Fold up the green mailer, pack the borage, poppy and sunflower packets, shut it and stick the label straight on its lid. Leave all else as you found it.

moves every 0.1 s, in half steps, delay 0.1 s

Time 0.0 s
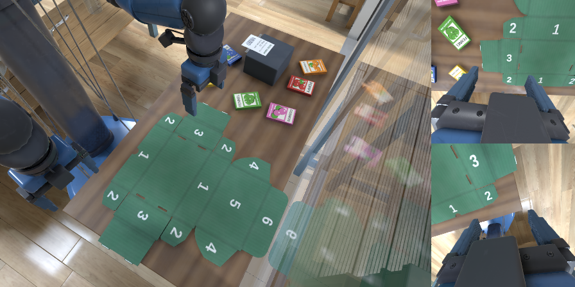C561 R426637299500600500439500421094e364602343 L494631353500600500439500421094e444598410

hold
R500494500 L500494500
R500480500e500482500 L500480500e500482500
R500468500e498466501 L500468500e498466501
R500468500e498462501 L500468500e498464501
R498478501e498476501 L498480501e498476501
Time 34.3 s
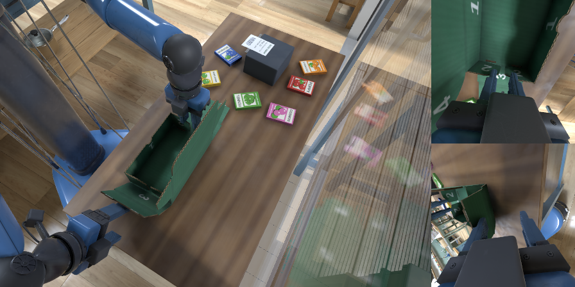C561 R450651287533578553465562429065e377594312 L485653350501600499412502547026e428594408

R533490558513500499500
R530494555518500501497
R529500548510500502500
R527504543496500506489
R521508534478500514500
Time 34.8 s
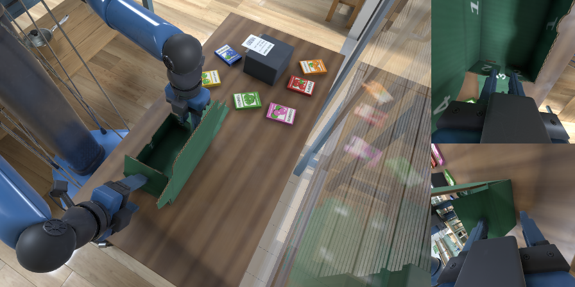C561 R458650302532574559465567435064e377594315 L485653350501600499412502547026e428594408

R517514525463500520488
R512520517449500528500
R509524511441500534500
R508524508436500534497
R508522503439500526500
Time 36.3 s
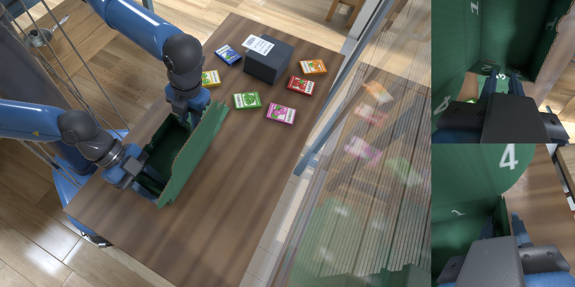C561 R468658303564569466452500412034e354595326 L484653350501600499412502547026e428594408

R499502492
hold
hold
hold
R504512498495500504497
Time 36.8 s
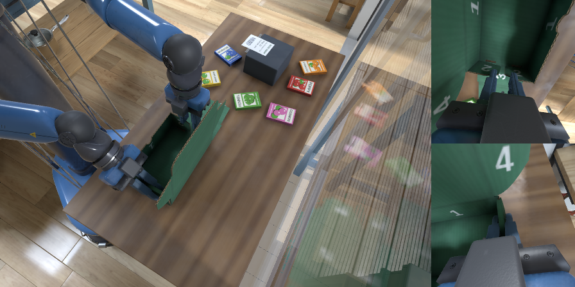C561 R467658302564569465452500412013e353595327 L484653350501600499412502547026e428594408

R504522498492500506500
R501530497
R499538494497500503507
R499540492498500505507
R499538492498500505500
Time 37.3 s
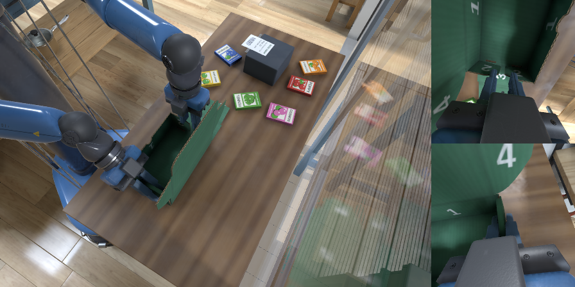C561 R467660302563568463453497412015e355595326 L484653350502600498412502547026e428594408

R498534490497500503507
R498534490
R500534489
hold
hold
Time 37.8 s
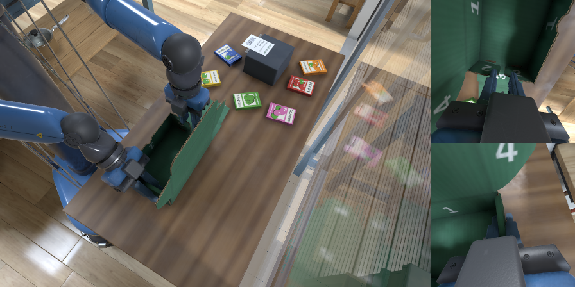C561 R467661302561571464453496412014e356595326 L484653350502600498412502547026e428594408

hold
hold
hold
R499524487 L505494517502482504474
R499520487 L514472533502460506500
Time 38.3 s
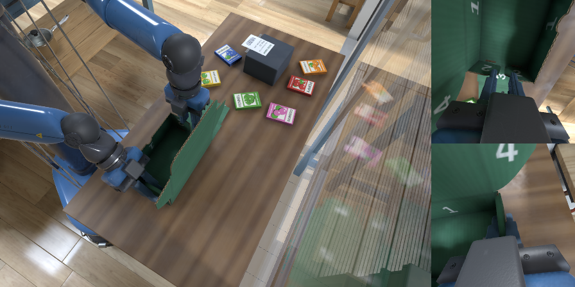C561 R467661302561571465453496412014e356595326 L484653350502600498412502547026e428594408

R499518487 L528480545502440504500
L535504552500426500500
L535520557500420500500
L535522557501420502500
L538524558503418501500
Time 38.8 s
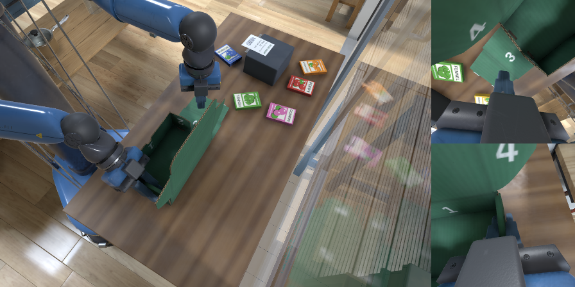C561 R467661302561571465453496412014e356595326 L491651363500600499400500491000e427595412

L540524557502418499500
L537524556500418500500
L534524553500424500500
L526532537503446501500
L516540517503470501500
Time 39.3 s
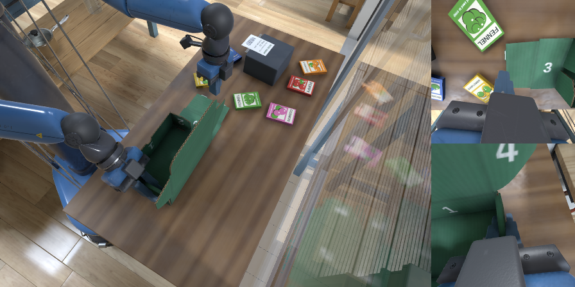C561 R467661302560571465453496412014e356595326 L501658381500600499439499421000e429595414

L507542506502488499500
L502538499
L501524497500500500500
hold
hold
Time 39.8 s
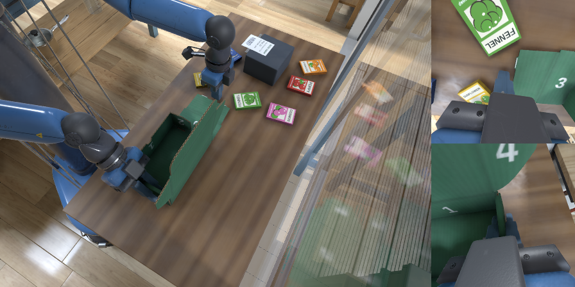C561 R467661302560571464453496412014e356595326 L502666383500600500446500416000e430594414

L498504486
L493502475
L495502478
L500500489497500499500
L499498494487500490500
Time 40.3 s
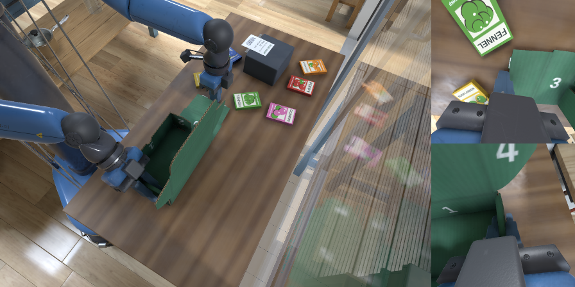C561 R467661302560571464452496412014e356595326 L501666380500600500446500416000e430594414

L499492494478500485500
L498488494480488493500
L498484494481478506500
L499486494476484515500
L499488492470496517500
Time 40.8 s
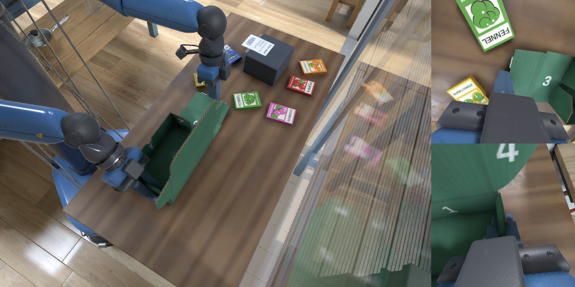C561 R467661302560571464453496412014e356595326 L501663380505598483456486411000e424595417

L499486492468502518500
L498486490467504519500
L498486490467506519500
L497486488468506518500
L496486486472506521500
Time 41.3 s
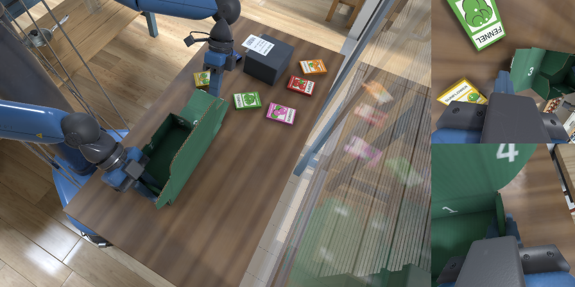C561 R467661302560571464453496412014e356595326 L500659378489589456459456421000e429595418

L496486485475508522540
L495484483484508520540
L495484483496508517540
L497492488501506508540
L499498494501504502540
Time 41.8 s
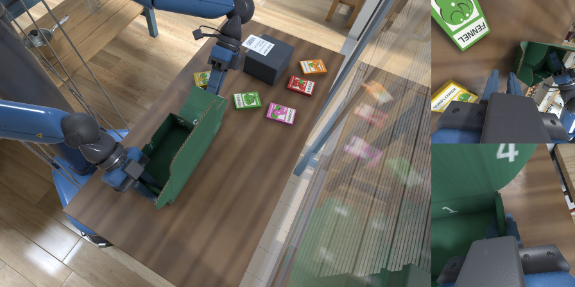C561 R467661302560571464453496412014e356595326 L498654375470576442464435433027e438593418

L500502496501500502530
hold
L503502497500500500500
hold
hold
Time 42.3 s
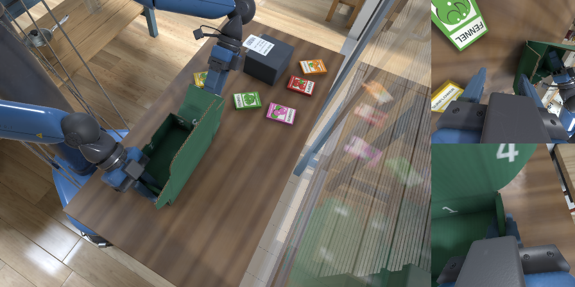C561 R467661302560571464453496412014e356595326 L498654375469576442464435434065e439593418

L491490473506500498500
L476480449507500497500
L469482437502500499500
L469488437494500502500
L471490438490500507500
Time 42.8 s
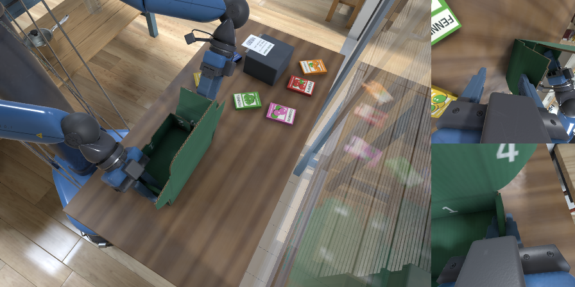C561 R467661302560571464453496412014e356595326 L493651366470578444463437432065e434594416

L473494442488500507497
L475498447494500502500
L478504455506500498489
L484508463521500489500
L488514472539500479494
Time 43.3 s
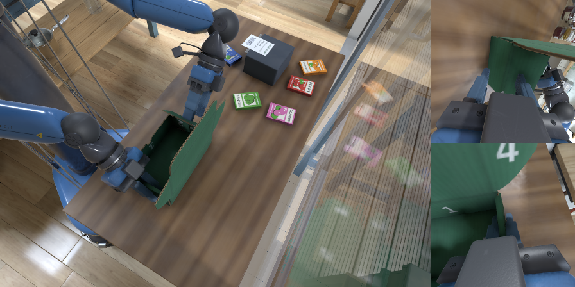C561 R467661302560571464453496412014e356595326 L485650351469576443464435433053e431594415

L493518479554500473500
L496524485561500470497
L500526489562500467500
L503524492554498464500
L512524488517496447500
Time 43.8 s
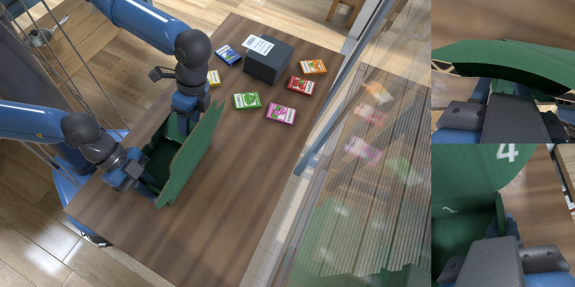C561 R467661302560571464453496412014e356595326 L483654347491598484453482414044e429594409

L523526483479498431500
L529520486464498426500
L529512487461500430500
L528508488463500433484
L519502494475500456500
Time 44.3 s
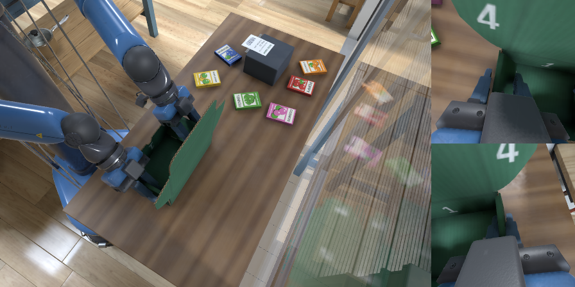C561 R467661302560571464453496412014e356595326 L489659344553580471453500412044e414596423

L512498503491502484474
L510498509
L508500509500500500467
L507500506
hold
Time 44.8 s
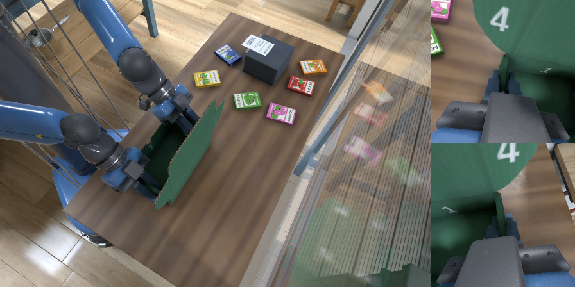C561 R467661302561571465453496412014e356595326 L491657345562569463451497413015e410595428

hold
hold
L503502497
L503506497502500499497
L503514497506500498500
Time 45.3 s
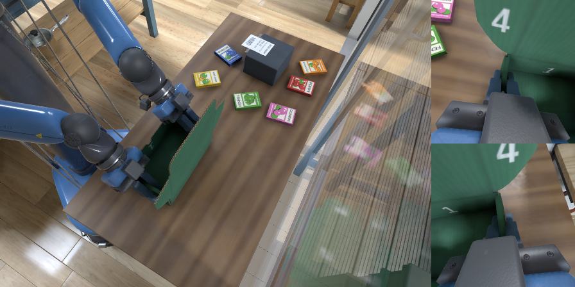C561 R467661302560571464453496412014e356595326 L491658345563569465452499412013e410595428

L504524498507500497500
L504532500506500498500
L505538502
L506540504
L507538506
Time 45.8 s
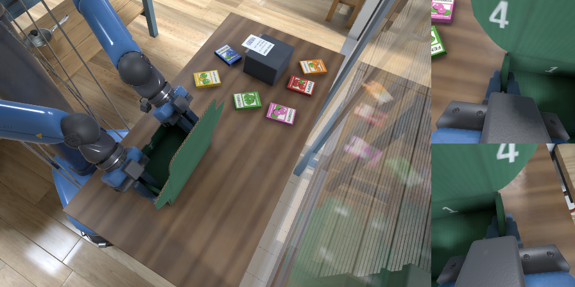C561 R467661302560571464453496412014e356595326 L491659345565568466452502412014e411595427

L507538506
L508538508505500502507
hold
hold
hold
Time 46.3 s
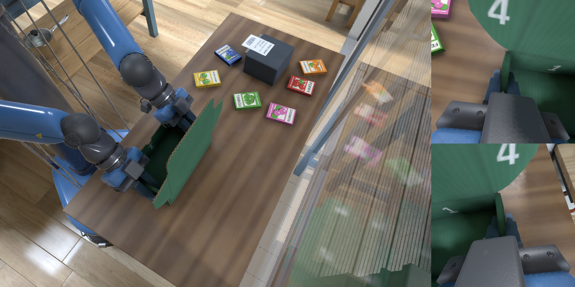C561 R467661302561571464453496412014e356595326 L491661345563571467452502412014e412595426

hold
R506504498501500502500 L506504498501500502500
hold
hold
hold
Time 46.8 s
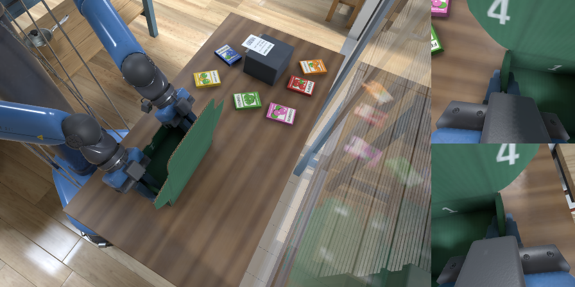C561 R467661301559573466453497412014e356596326 L492661345561572468452502412014e412596427

R500502500497500497500
hold
hold
R502506499
R502500499500500500500 L502500499500500500500
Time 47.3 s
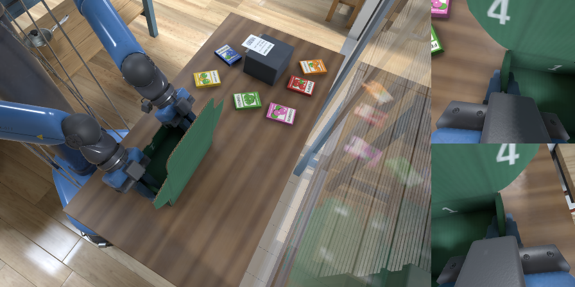C561 R467661301560572465453497412014e356595326 L492661345562572468452502412014e412595427

hold
hold
hold
hold
R498500501498500501514 L498500501500500500514
hold
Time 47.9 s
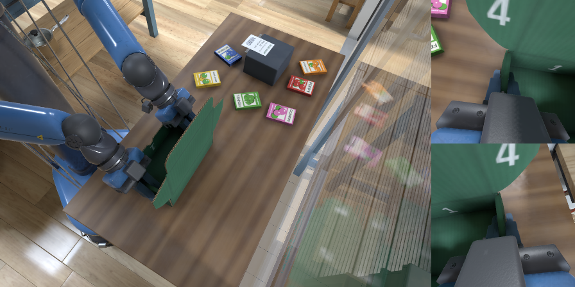C561 R468661301560572465453497412014e356595326 L492661345562572468452502412014e412595426

L500500500
R500502500
hold
L500502500
R501488497496500495500 L501490502499500494500
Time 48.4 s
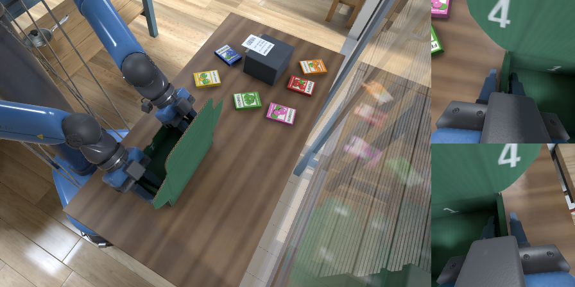C561 R467661301560572465453496412028e356595326 L492661345562572468452502412028e412595427

R498450494493500494500 L504454505501500491500
R492414491 L504420509
R482400488504502505500 L503402518503502501503
R467410479510498513504 L508412538506504508511
R446444460517486525500 L521456576514508518500
